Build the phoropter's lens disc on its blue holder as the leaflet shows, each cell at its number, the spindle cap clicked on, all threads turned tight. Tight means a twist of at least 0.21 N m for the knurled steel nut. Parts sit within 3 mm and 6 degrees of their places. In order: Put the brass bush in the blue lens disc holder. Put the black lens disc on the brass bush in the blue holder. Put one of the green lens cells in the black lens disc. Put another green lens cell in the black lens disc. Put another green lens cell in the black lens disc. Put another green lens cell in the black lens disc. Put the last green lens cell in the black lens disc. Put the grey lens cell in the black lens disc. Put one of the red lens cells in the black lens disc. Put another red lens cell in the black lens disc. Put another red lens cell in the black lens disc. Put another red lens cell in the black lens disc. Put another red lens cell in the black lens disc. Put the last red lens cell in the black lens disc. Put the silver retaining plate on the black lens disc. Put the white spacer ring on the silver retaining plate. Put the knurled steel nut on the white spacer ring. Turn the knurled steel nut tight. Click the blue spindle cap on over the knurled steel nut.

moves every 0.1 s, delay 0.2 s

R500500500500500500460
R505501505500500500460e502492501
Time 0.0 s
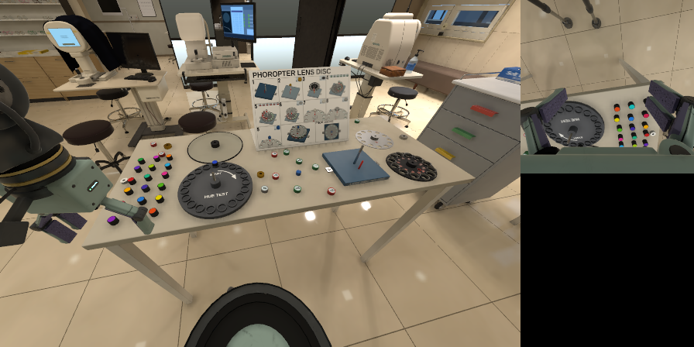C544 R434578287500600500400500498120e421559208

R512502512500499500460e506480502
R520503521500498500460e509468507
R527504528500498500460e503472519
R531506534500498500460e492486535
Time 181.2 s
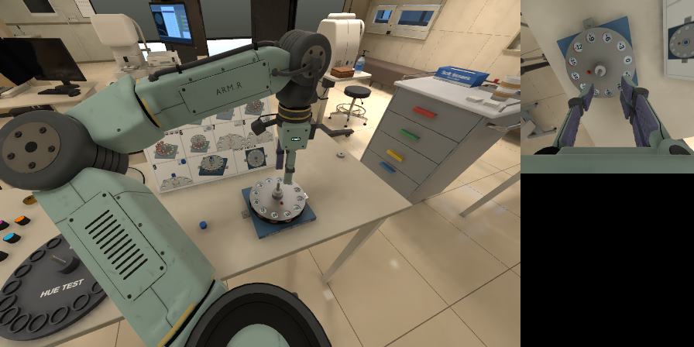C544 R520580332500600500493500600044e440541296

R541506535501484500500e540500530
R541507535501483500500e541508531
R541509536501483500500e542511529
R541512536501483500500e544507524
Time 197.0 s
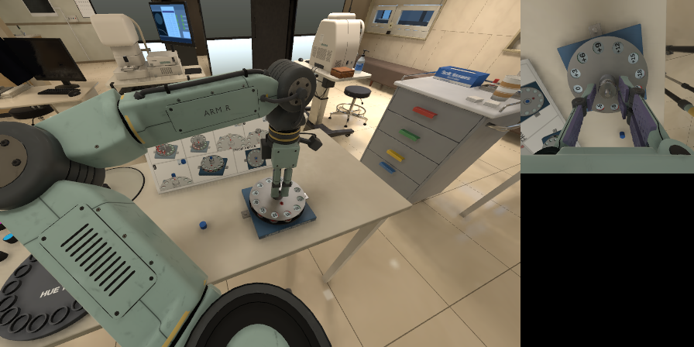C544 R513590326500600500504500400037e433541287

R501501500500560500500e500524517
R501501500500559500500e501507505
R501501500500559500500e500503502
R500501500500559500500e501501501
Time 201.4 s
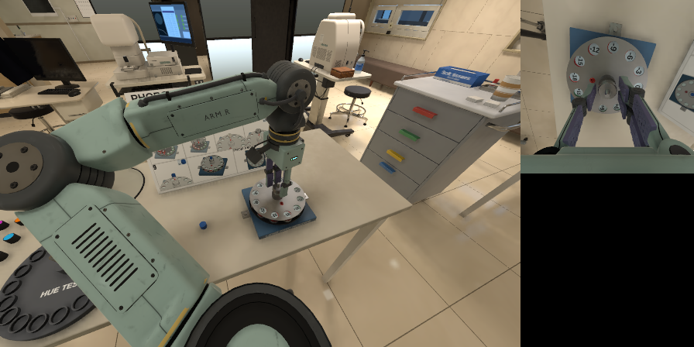C544 R513590326500600500442500582037e432545290

R500500501500440500500e500497498
R500500501500440500500e500501501
R500500500500442500500e499505503
R500500500500442500500e499501500
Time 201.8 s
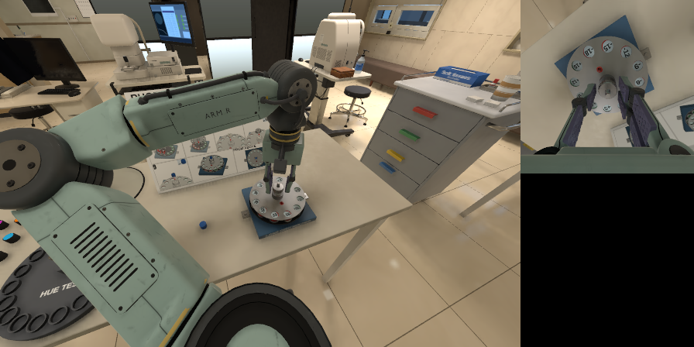C544 R514590326500600500400500507037e433544289

R500500500500441500500e500499499
R499500500500440500500e500497498
R499500500500441500500e499500499
R500500500500440500500
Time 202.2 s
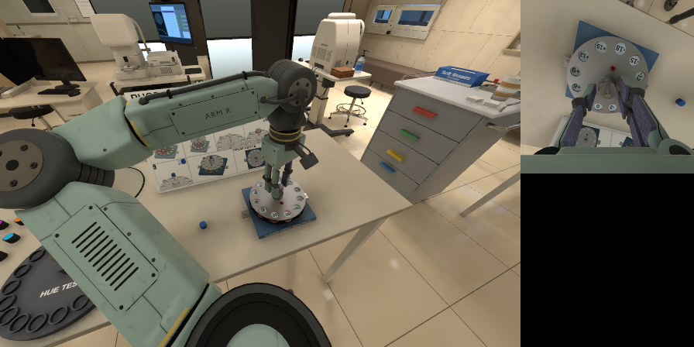C544 R513590326500600500430500429037e433545290

R500500500500444500500e502485489
R499500500500465500500
hold
R500500500500498500500
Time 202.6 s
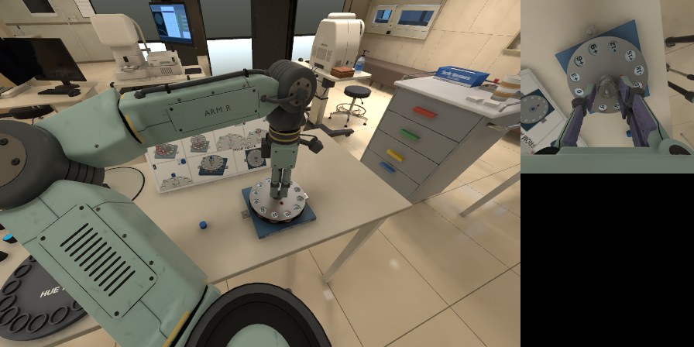C544 R513590326500600500504500400037e433541287

hold
hold
R500500500500525500484
R501500500500549500500
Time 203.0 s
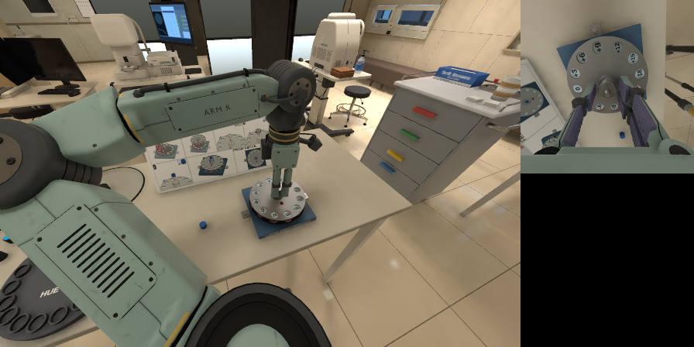C544 R513590326500600500508500400037e433540286

R501501501500559500500
R500501501500559500500e500529520
R500501500500558500500e500514509
R500501500500560500500e500503502
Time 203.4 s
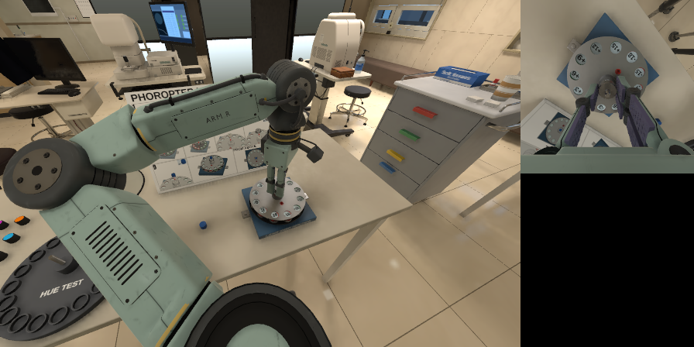C544 R513590326500600500445500417029e432550293

R500501500500559500500e500498499
R500501500500560500490e500497498
R500501500500559500500e500501500
R500501500500560500500e500502501
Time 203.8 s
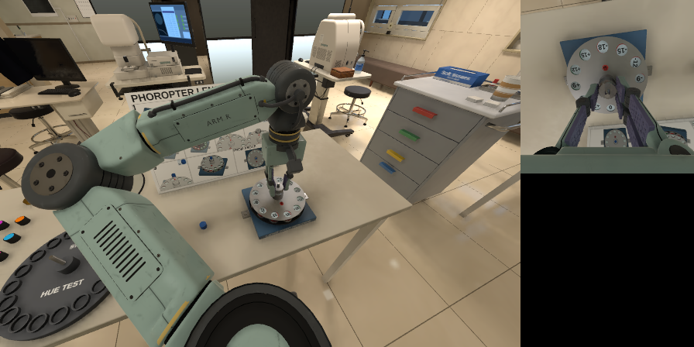C544 R513590326500600500401500489028e432554296

R500501500500559500500e500501500
R500501500500558500500e500498499
R500501500500559500500e500502501
R500501500500559500500e500502501
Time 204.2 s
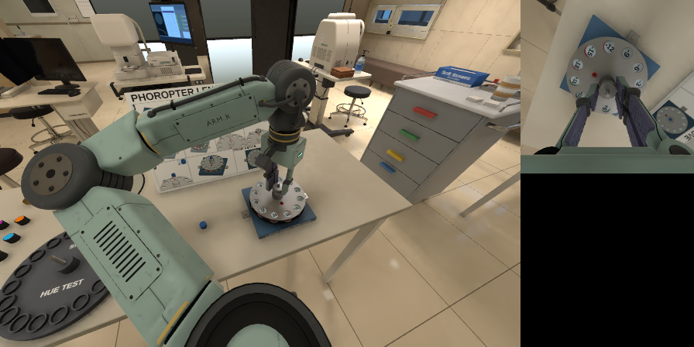C544 R513590326500600500428500570028e432553296

R500501500500559500500e501498499
R500501500500559500500e500497498
R500501500500559500500e500498499
R500501500500559500500e500502501
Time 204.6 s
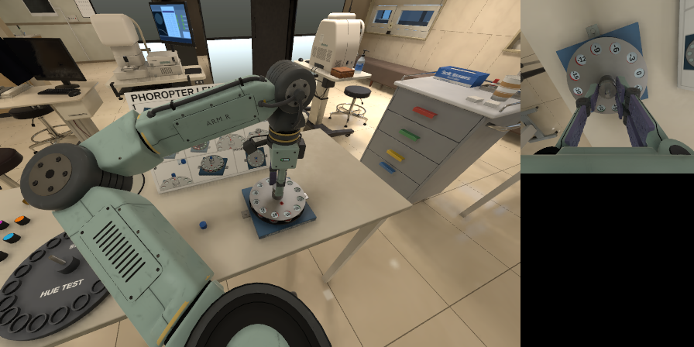C544 R513590326500600500507500600028e432554295

R500501500500559500500e500502501
R500501500500560500500e500501500
R500501500500560500500e500499499
R500501500500559500500e500502501
